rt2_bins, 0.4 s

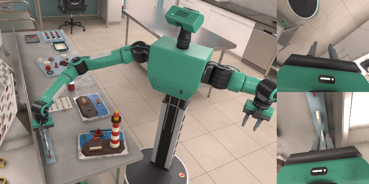R 617 -559 51, 0 1 -100, 81 -58 0, 22. L 306 449 411, 0 -2 -100, 1 100 -2, 40. Base. Camera 1270 295 1085, -76 -33 -56, -46 88 10

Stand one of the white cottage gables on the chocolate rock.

0 128 128 122 128 128 128 204 128 128 128 128 128 128 162 128 128 128
